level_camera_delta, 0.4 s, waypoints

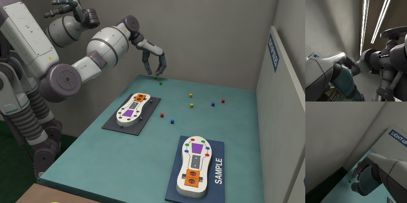R 13 478 1188, 2 100 -1, 100 -2 -4, 16, tips 22 40 153, 33 76 154, 9 76 155. L -437 180 1163, -78 0 -63, -52 57 64, 119, tips 21 13 152, 30 -130 154, 6 -130 154. Base. Camera 525, 1 48 88, 100 -1 0

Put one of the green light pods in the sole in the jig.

R505517507500500500499t500500500i500500500m500500500 B500500500
